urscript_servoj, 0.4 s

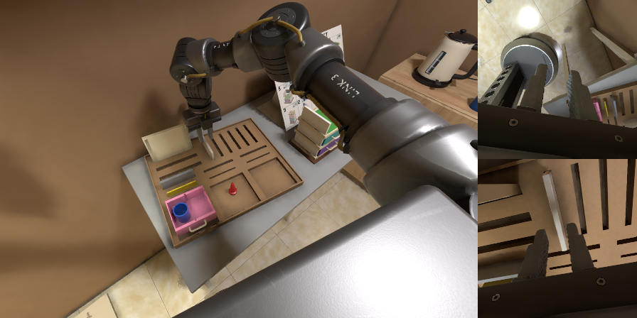R joints 95 7 -120 61 -66 18 144, 633 -144 95, 0 0 -100, 5 -100 0, 24. L joints 151 52 -134 125 -77 32 -147, 399 385 347, 0 0 -100, 87 -50 0, 26. Torso joints 823. Base. Camera 118 -31 642, 55 -26 -79, -42 -91 0
servoj([1.6596, 0.1162, -2.0936, 1.0709, -1.1531, 0.3173, 2.5167]) # right
rq_move(200) # right
servoj([2.6313, 0.9057, -2.3363, 2.1852, -1.3507, 0.5589, -2.5649]) # left
rq_move(195) # left
set_torso([0.823])
set_base([0.000, 0.000, 0.0000])

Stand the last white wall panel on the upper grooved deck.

servoj([1.6120, 0.1088, -2.1007, 1.0412, -1.1273, 0.2932, 2.5056]) # right
